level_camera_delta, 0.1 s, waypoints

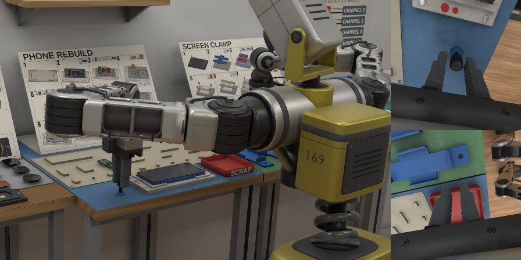R 200 513 1725, 0 100 0, 60 0 -80, 14. L -147 568 1462, -1 100 0, 60 0 -80, 27. Base. Camera 602, 2 28 96, 100 -6 0

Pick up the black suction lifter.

R500499500500499500500 L500504499500500500500 B499500500
